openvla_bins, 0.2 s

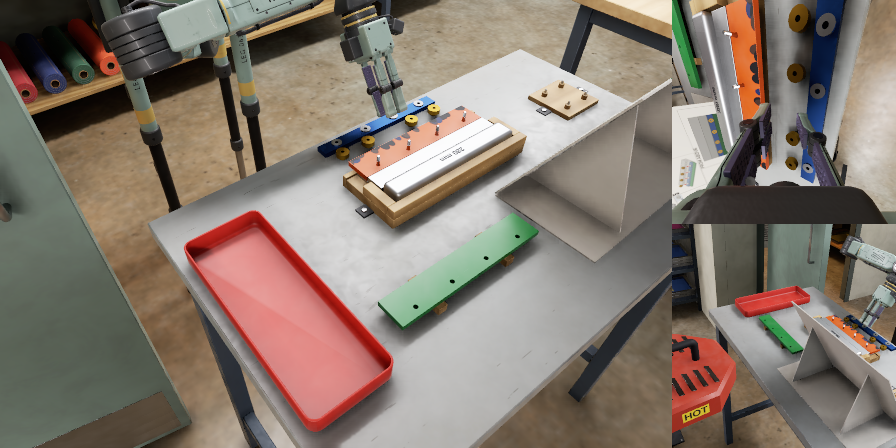R 96 -222 954, 34 89 31, -50 -11 86, 33. Base. Camera 603, -1 -69 -73

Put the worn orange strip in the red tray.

132 132 126 106 140 117 69 128 128 128
